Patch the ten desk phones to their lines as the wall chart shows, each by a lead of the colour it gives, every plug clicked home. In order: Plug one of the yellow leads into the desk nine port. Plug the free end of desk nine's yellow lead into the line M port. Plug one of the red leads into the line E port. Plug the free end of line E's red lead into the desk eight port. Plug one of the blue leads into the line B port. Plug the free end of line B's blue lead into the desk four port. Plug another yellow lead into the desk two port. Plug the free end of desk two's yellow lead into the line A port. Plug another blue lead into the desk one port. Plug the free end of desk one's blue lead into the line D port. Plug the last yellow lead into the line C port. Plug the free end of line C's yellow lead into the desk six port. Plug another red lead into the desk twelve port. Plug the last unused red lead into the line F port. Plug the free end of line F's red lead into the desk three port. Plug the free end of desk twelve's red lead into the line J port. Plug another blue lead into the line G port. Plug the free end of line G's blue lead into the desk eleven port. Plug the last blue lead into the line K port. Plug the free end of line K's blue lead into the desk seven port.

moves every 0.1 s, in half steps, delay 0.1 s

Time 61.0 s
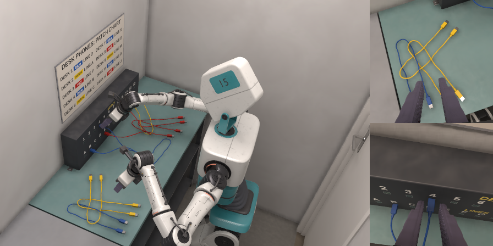C541 R442823606447582522537500593028e529799638 L470820507466591525558500582028e527790432

R588472553497492495500e538490592 L452554581507538507500
R597488569497490493500e560472617 L449556586507540507500e458500527
R602496576498490491500e575456620 L449560588507542507500
R604498576498492491500e584460607 L449558588509542508500
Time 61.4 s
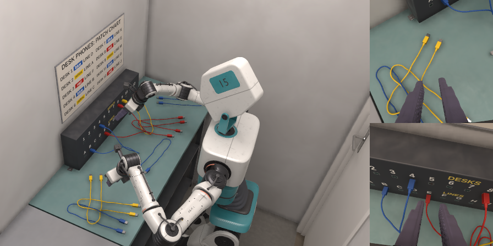C541 R459817616447583518532500595028e537796655 L461831523470588536576499564028e520790437

R604498576498492489500e594468597 L449560586511542506500
R604498576498490489500e598478583 L452560585509540506500
R604498576498490489500 L458552576509536506500
R602494576498490491500 L464540562508530503500
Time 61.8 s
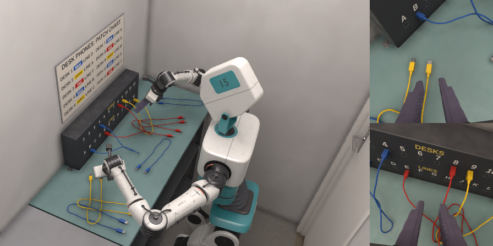C541 R484816634451586513525499597028e563790680 L449846544482584551594499534028e504795451

R602496576498492491500 L474530544506522503500
R602496576498492491500 L482520531506514503500
R604496576498490489500 L491510515
R602496574498490489500
